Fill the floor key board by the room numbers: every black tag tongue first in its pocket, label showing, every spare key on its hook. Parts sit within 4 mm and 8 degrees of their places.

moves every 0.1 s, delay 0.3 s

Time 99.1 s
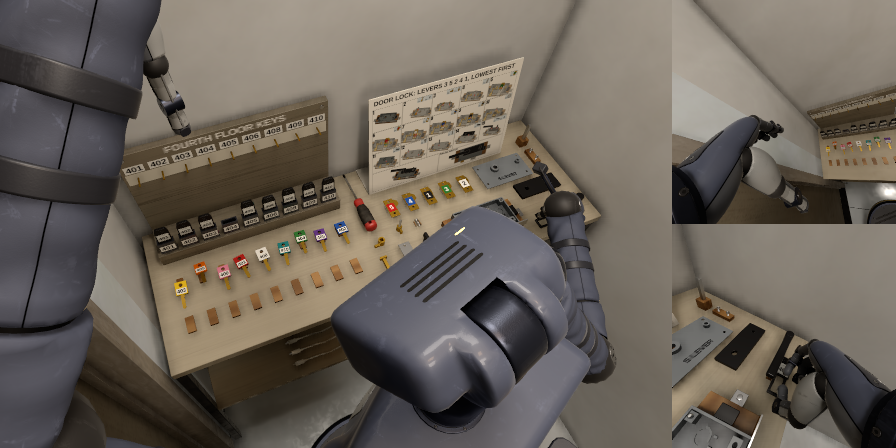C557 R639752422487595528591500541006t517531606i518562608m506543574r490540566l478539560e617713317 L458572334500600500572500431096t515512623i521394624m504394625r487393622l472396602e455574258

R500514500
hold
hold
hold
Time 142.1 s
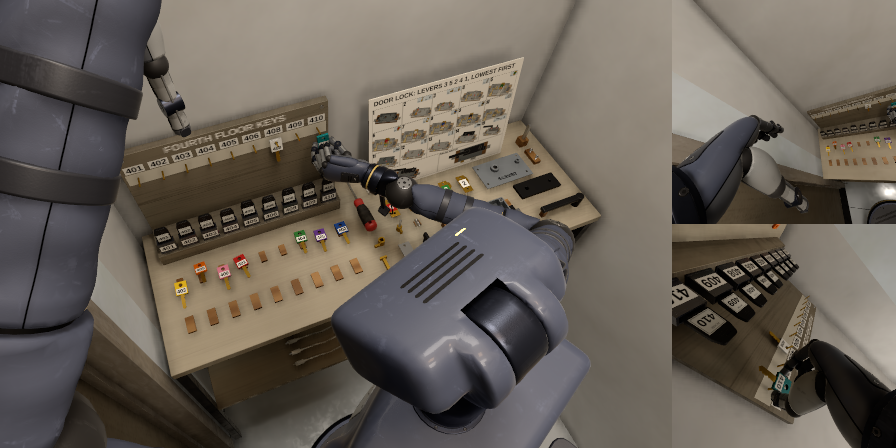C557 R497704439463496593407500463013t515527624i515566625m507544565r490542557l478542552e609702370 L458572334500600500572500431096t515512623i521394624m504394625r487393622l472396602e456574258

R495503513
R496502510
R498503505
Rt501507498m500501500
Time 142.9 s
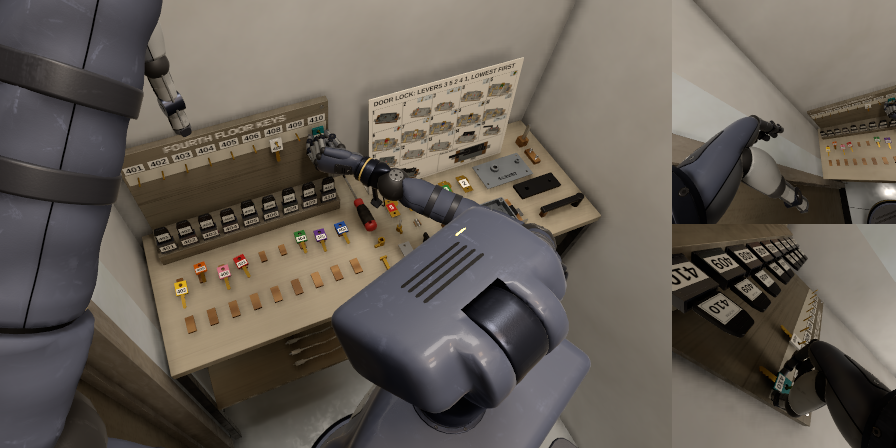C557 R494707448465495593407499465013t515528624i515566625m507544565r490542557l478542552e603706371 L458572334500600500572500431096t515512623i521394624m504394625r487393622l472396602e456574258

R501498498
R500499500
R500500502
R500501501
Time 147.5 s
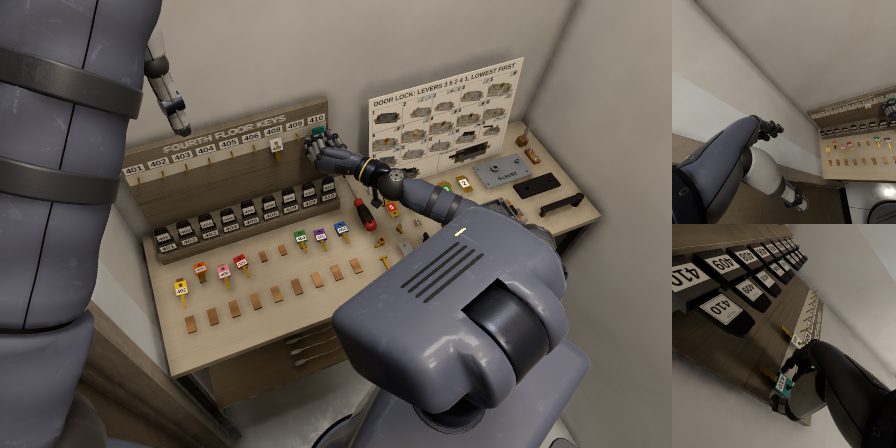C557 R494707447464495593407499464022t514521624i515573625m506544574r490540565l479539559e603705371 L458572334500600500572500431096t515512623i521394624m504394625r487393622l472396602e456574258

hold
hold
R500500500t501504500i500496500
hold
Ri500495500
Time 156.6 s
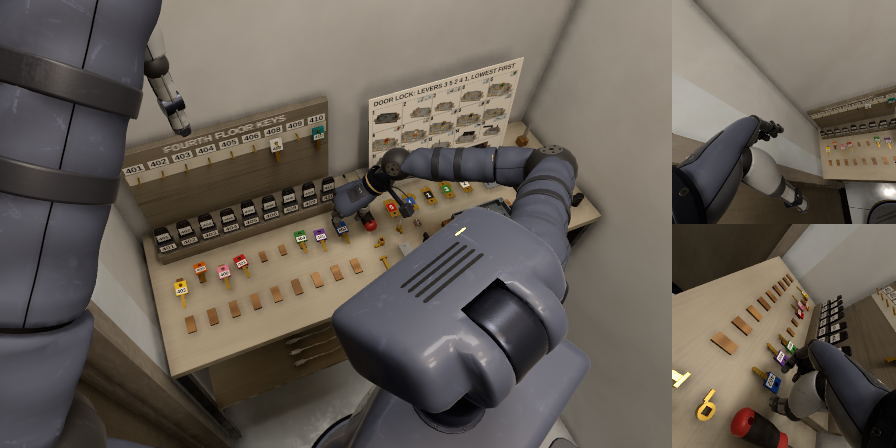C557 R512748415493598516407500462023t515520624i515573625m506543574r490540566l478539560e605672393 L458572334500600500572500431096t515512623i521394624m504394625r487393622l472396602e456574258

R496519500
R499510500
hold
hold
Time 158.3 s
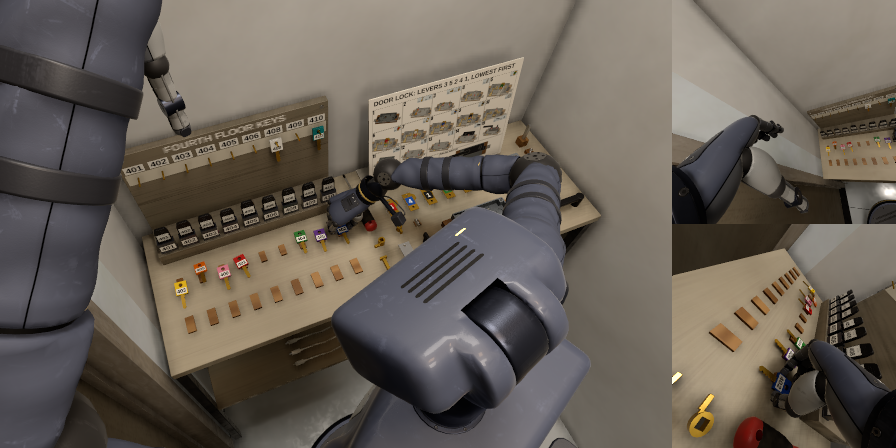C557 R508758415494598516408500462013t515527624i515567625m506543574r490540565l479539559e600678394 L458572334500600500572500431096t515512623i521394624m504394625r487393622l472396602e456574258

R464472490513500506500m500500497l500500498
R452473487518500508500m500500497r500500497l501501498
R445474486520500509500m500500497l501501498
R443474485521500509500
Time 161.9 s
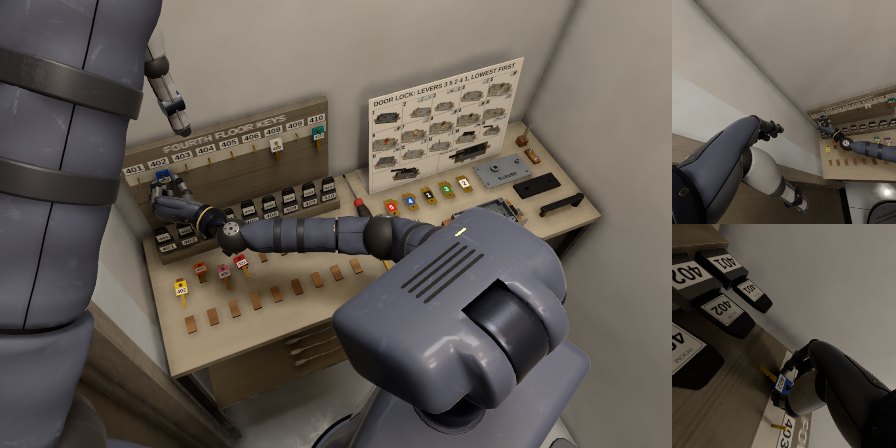C557 R409707414463494593407499463013t515528624i515567625m507544564r490542557l479541552e529701375 L458572334500600500572500431096t515512623i521394624m504394625r487393622l472396602e456574258

R501499498
R500499500
R499500501
R500501501
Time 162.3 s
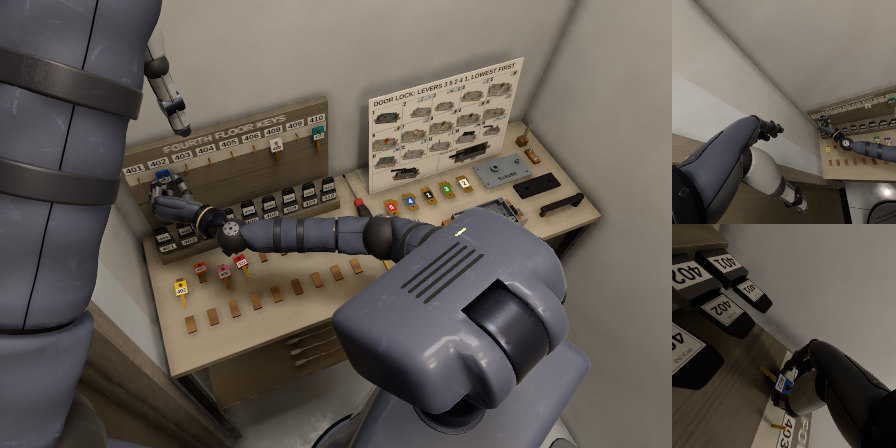C557 R409707414464494593407500463013t515528624i515567625m507544564r490542557l479541552e529702375 L458572334500600500572500431096t515512623i521394624m504394625r487393622l472396602e456574258

R500501500
hold
R500501500
hold
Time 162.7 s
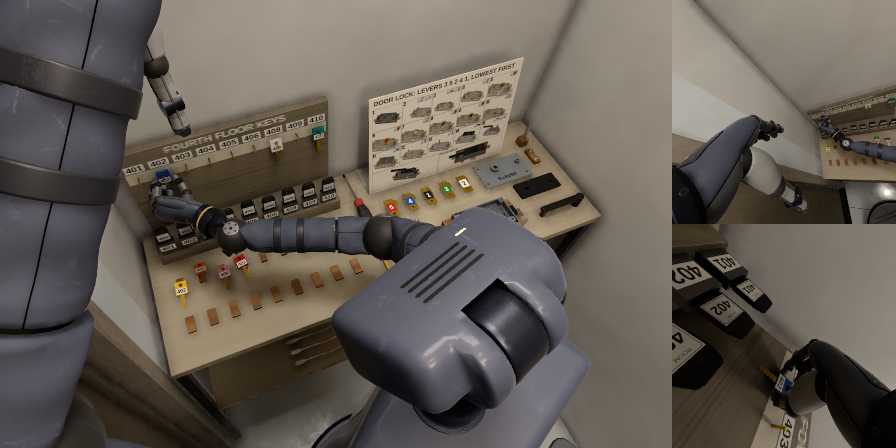C557 R409707414464494593407500463013t515528624i515567625m507544564r490542557l479541552e529701375 L458572334500600500572500431096t515512623i521394624m504394625r487393622l472396602e456574258

hold
R501500499
R501499498
hold
R500500501
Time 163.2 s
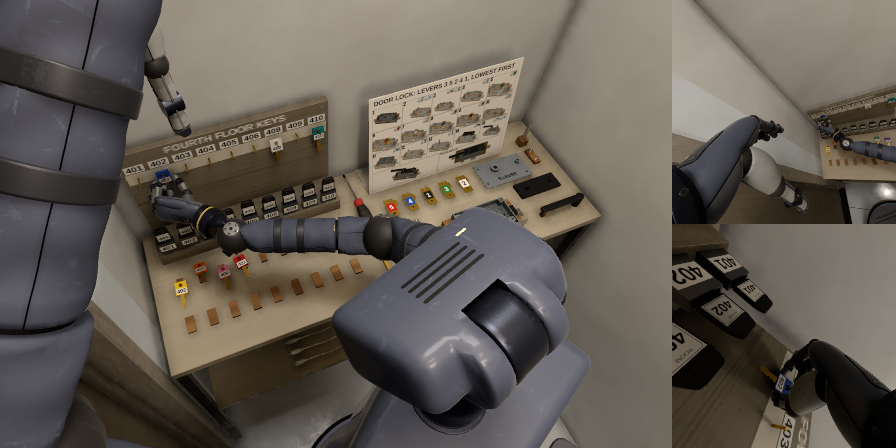C557 R409707414464494593407500463013t515528624i515567625m507544564r490542557l479541552e529702375 L458572334500600500572500431096t515512623i521394624m504394625r487393622l472396602e456574258

R500501502
R500501501
R500501500
hold
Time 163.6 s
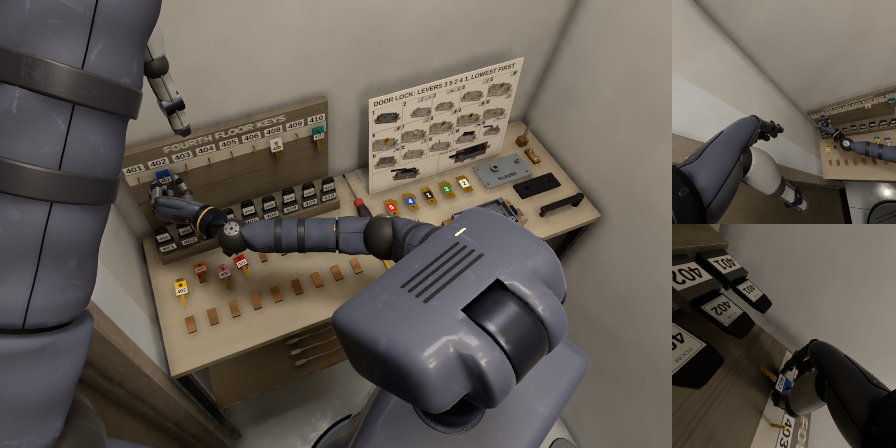C557 R410707414464494593407500463013t515528624i515567625m507544564r490542557l479541552e529702375 L458572334500600500572500431096t515512623i521394624m504394625r487393622l472396602e456574258

R500501500
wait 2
R501500499
R501499498
hold
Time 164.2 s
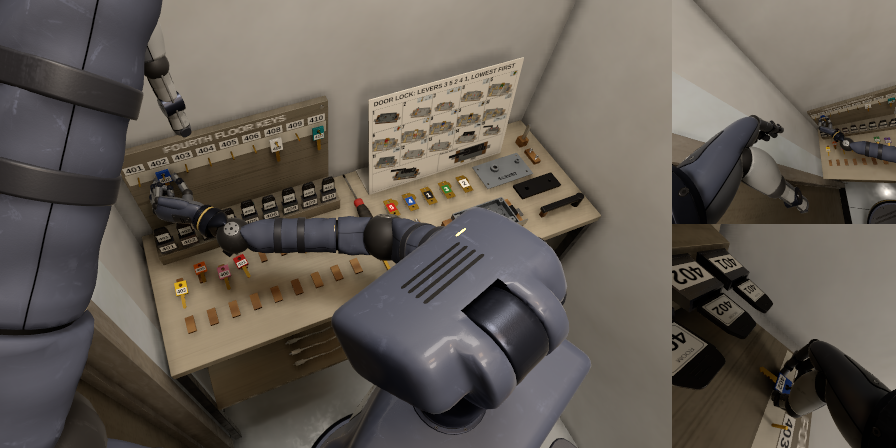C557 R409707414464494593407500463013t514528624i515567625m507544564r490542557l479541552e529702375 L458572334500600500572500431096t515512623i521394624m504394625r487393622l472396602e456574258

R500500501t503507499
R500501501
R500502501
R500502500
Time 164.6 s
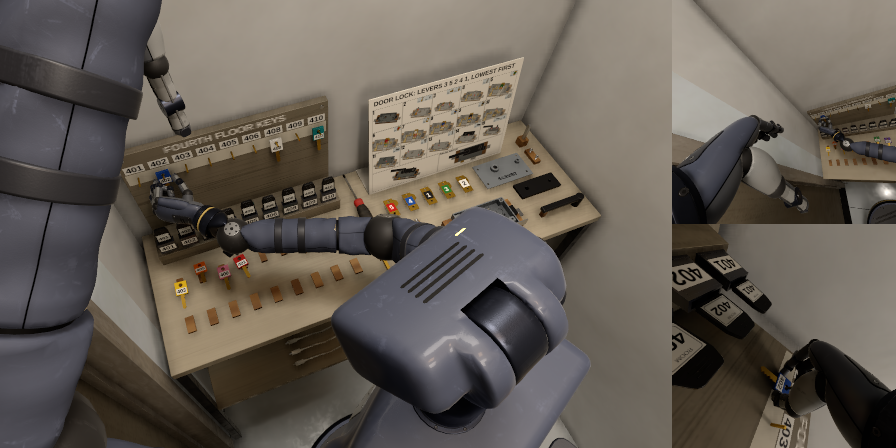C557 R410707414464494593407500463013t515528624i515567625m507544564r490542557l479541552e529702375 L458572334500600500572500431096t515512623i521394624m504394625r487393622l472396602e456574258

hold
hold
R500500499
R501499497
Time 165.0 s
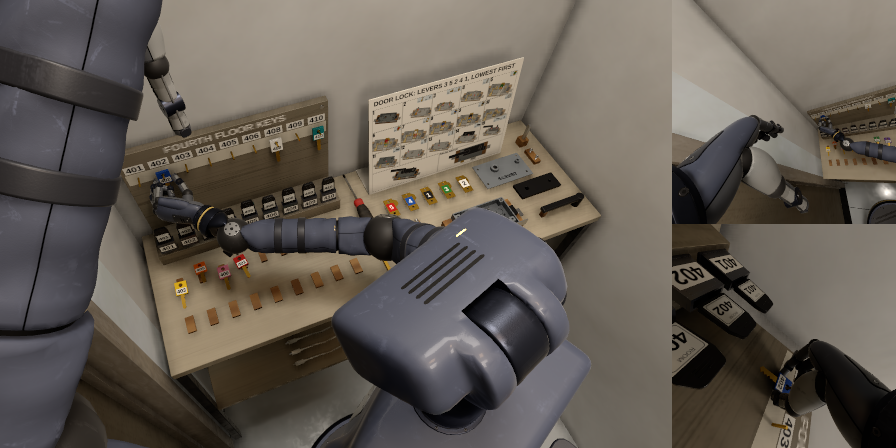C557 R410707414464494593407500464013t516528624i515567625m507544564r490542557l479541552e529702375 L458572334500600500572500431096t515512623i521394624m504394625r487393622l472396602e456574258

R501499499500501500500
R500500501t500506498
R499501501
hold
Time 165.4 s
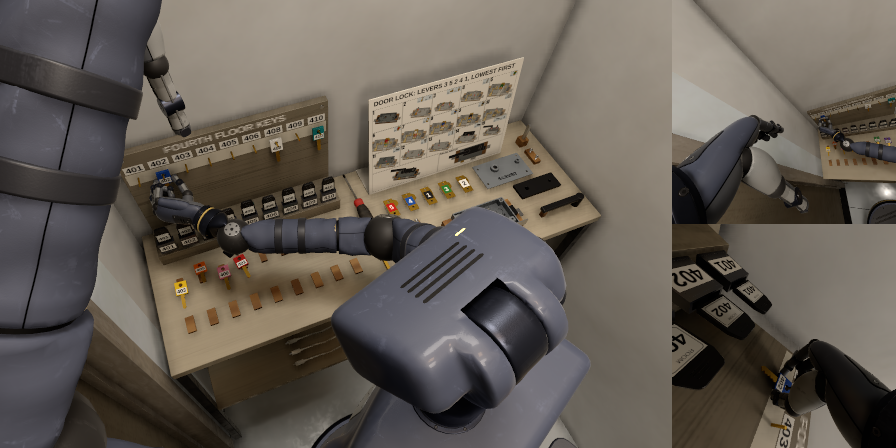C557 R410707414464494593407500464013t516528624i515567625m507544564r490542557l479541552e529702375 L458572334500600500572500431096t515512623i521394624m504394625r487393622l472396602e456574258

R500501500
hold
hold
Rt501505499i501495499
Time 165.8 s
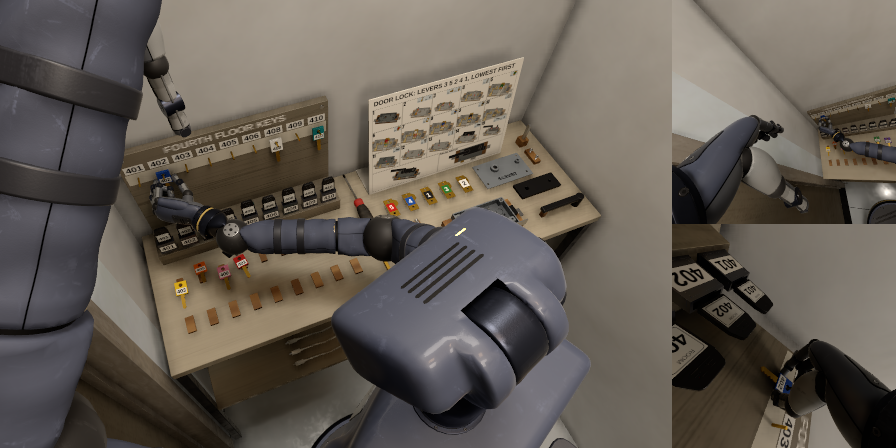C557 R410707414464494593407500464013t515528624i515567625m507544564r490542557l479541552e529702374 L458572334500600500572500431096t515512623i521394624m504394625r487393622l472396602e456574258

Rt500502500i500498500
Rt500499500i500501500
Rt500498500i500502500
Rt500497500i500503500
Rt500496500i500504500
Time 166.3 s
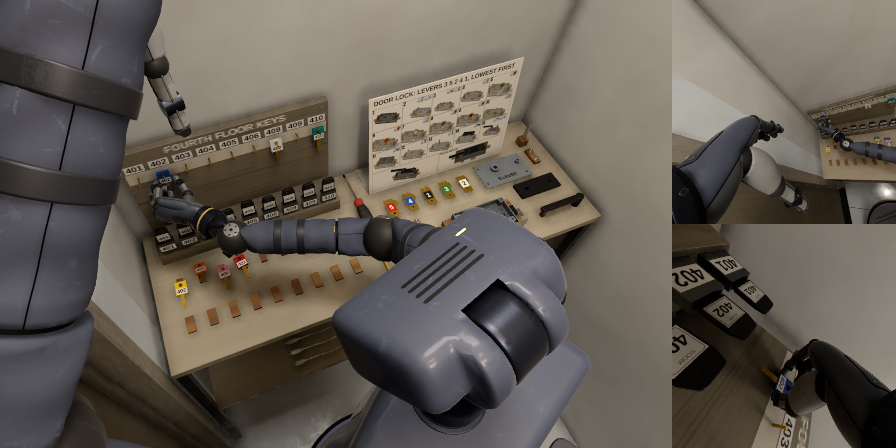C557 R410708414464494593407500464014t515527624i515568625m507544564r490542557l479541552e529702374 L458572334500600500572500431096t515512623i521394624m504394625r487393622l472396602e456574258

Rt500496500i500503500m500500502r500500502l500500502
Rm500499506l500500503
Rt500498500i500501500m500500506r500498506l500499503
Rm500500506l500500503
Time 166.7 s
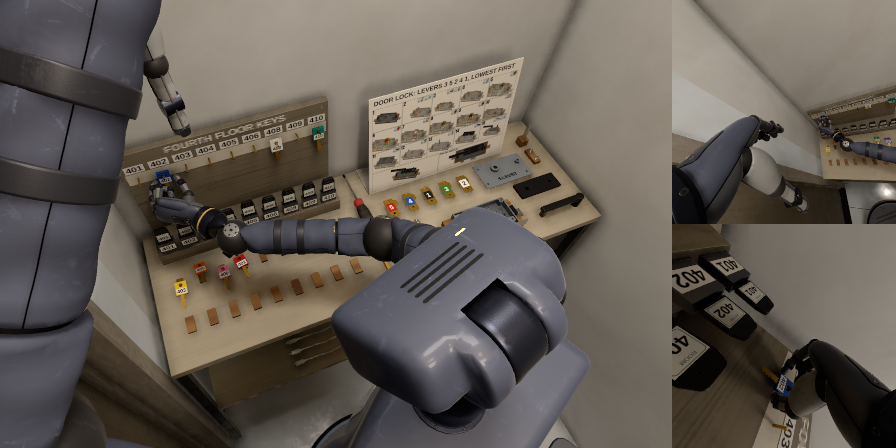C557 R410708414464494593407500464020t515523624i515572625m507544565r490542558l479541553e529702374 L458572334500600500572500431096t515512623i521394624m504394625r487393622l472396602e456574258

Rt500499500m500500504r499500503l500500502
Rr500500502l500500502
Rm500500502r500500502
hold
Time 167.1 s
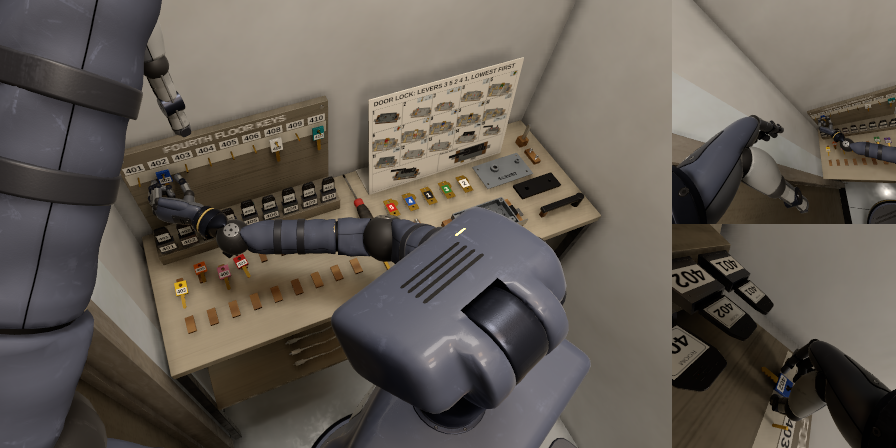C557 R410708414464494593407500464022t515521624i515573625m507544572r490541563l478541556e529702374 L458572334500600500572500431096t515512623i521394624m504394625r487393622l472396602e456574258

Rr500500502l500500501
R501500498
R505499490l500499501
R509499479499500499500
R513502470492500497500e511506501
R515505465485501495500l501500501e511504502
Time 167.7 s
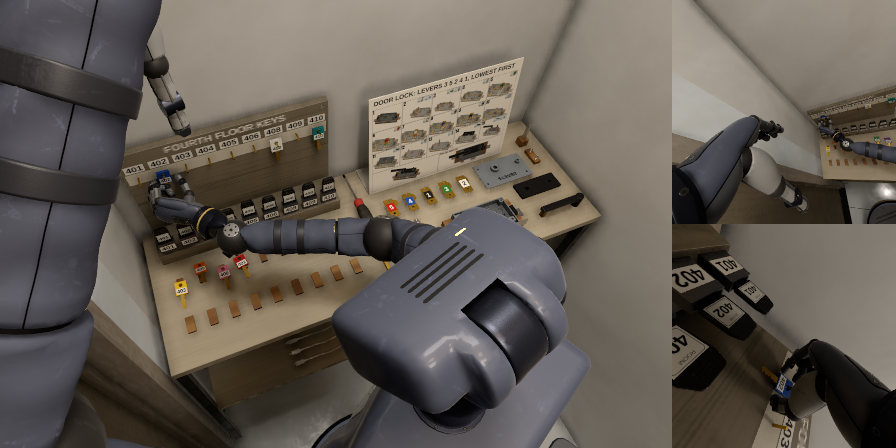C557 R410708413464494593407500464022t515521624i515573625m507544574r490541566l478540558e530703374 L458572334500600500572500431096t515512623i521394624m504394625r487393622l472396602e456574258

R516509465479501493500l501500501
R515512467476501491500
R512515475475501490500
R509519483475501490500
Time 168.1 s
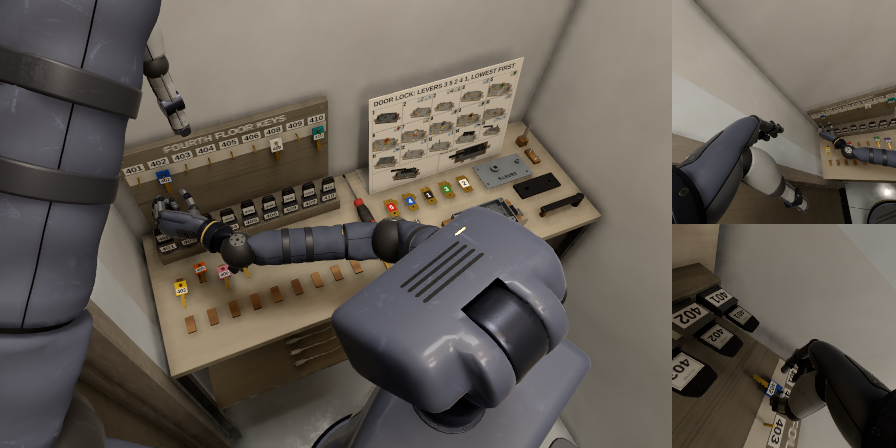C557 R416710400465510593406499465022t515521624i515573625m507544574r490541566l478539559e534705374 L458572334500600500572500431096t515512623i521394624m504394625r487393622l472396602e455574257

R506521490475501491500
R504523495475501491500
R503524498474501491500
R503525499474501491500
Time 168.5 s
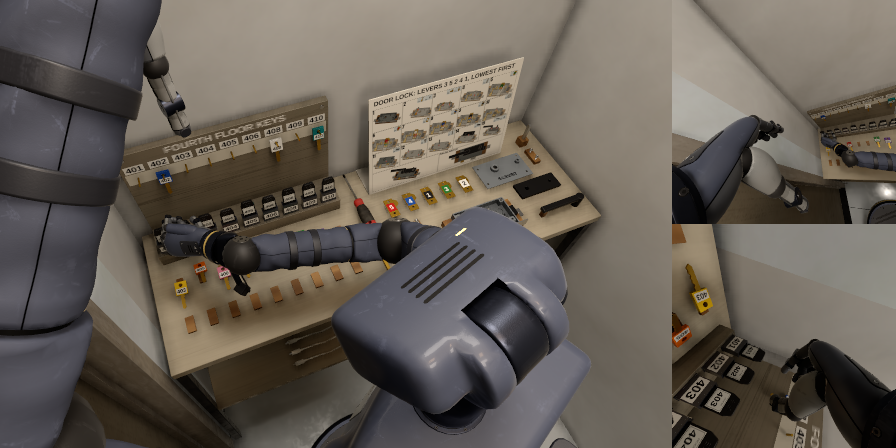C557 R420718390470547583406499466022t515521624i515573625m507544574r490541566l479539560e534705375 L458572334500600500572500431096t515512623i521394624m504394625r487393622l472396602e455574257

R503525499475501491500
R502525499475500491500
R502525500474500491500
R503526500475501491500
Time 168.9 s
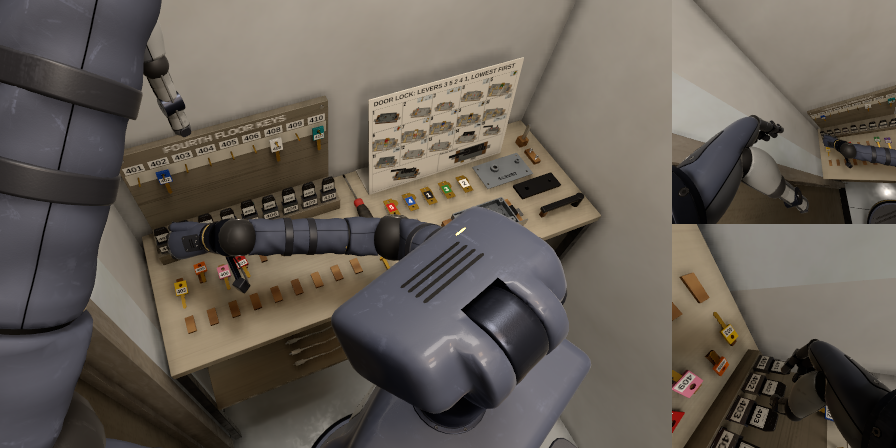C557 R422730388479578559405499468022t515521624i515573625m507544574r490541566l479539560e533703376 L458572334500600500572500431096t515512623i521394624m504394625r487393622l472396602e455574257

R503525500477501491500
R502522500479501492500
R501515500484501495500
R501509499490500497500
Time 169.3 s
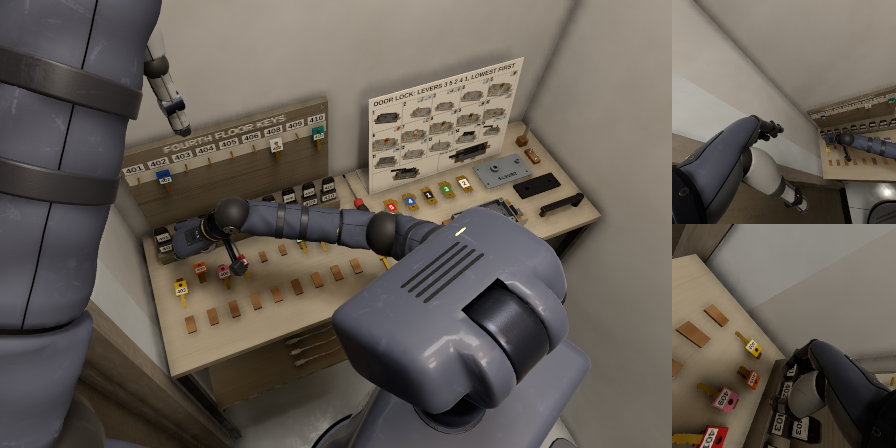C557 R424742387491596527405500469022t515521624i515573625m507544574r490541566l479539560e528700376 L458572334500600500572500431096t515512623i521394624m504394625r487393622l472396602e455574257

R501504500
hold
hold
hold
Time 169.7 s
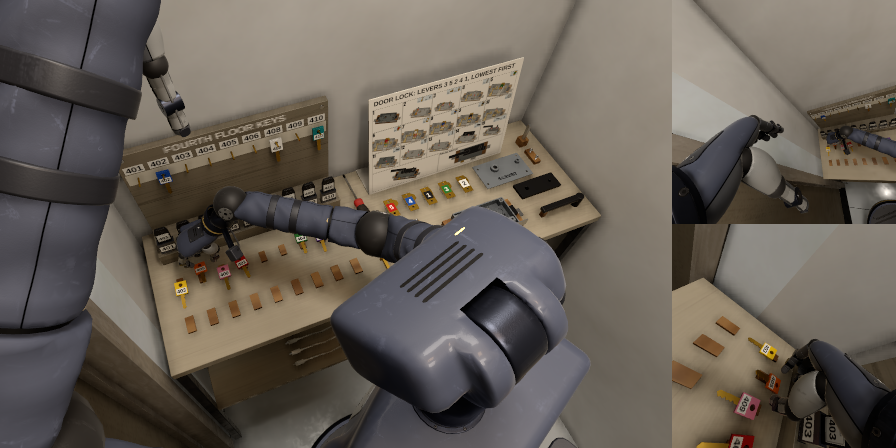C557 R424748386498600507405500470022t515521624i515573625m507544574r490541566l479539560e524698374 L458572334500600500572500431096t515512623i521394624m504394625r487393622l472396602e455574257

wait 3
R497505500500498500500
R493511501500495500500
R491516501500493500500
R491518502500493500500
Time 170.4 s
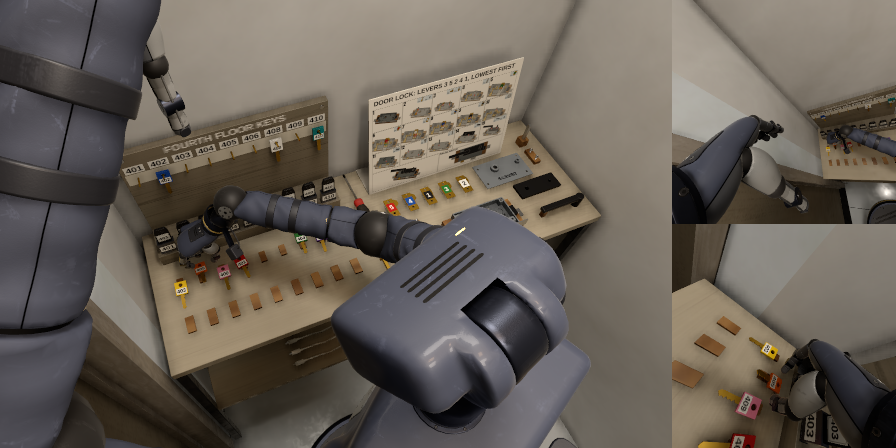C557 R424749386498600507405500469022t515521624i515573625m507544574r490541566l479539560e524698374 L458572334500600500572500431096t515512623i521394624m504394625r487393622l472396602e455574257

R495516501
R499512500
R501507500
hold
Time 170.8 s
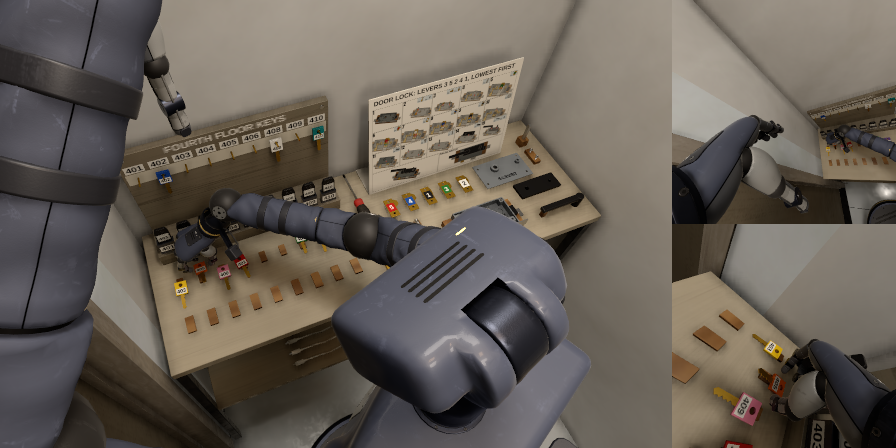C557 R421755387497600506408500461022t515521624i515573625m507544574r490541566l479539560e516694370 L458572334500600500572500431096t515512623i521394624m504394625r487393622l472396602e455574257

hold
hold
Rt500504500i500497500
Ri500496500
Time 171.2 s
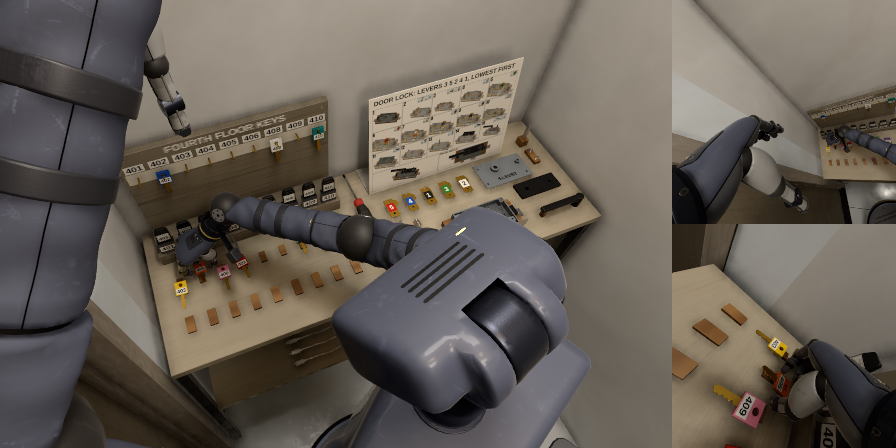C557 R421758387497600507408500461022t515521624i515573625m507544574r490541566l479539560e516695370 L458572334500600500572500431096t515512623i521394624m504394625r487393622l472396602e455574257

Rt500504500i500496500
Rt500504500i500496500
Ri500496500
Rt500503500i500496500
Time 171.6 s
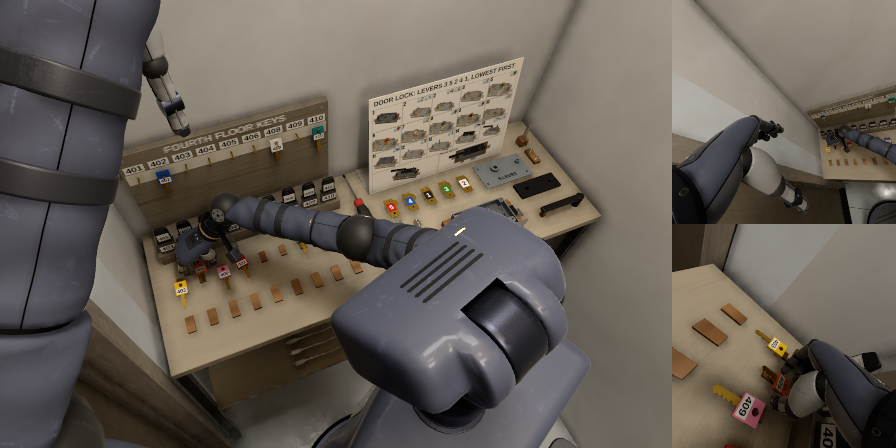C557 R421758387497600507408500461017t515524624i515570625m507544574r490541566l479539560e516695370 L458572334500600500572500431096t515512623i521394624m504394625r487393622l472396602e455574257

Rt500501500i500499500
Rt501505499i501495499m500500498r500500498l500500499
R500498500t501506498i501494498m500500497r500500497l500500497
R500487500t501508498i501492498m500500497
R501475502502499501500m500500497r500500497l501500497
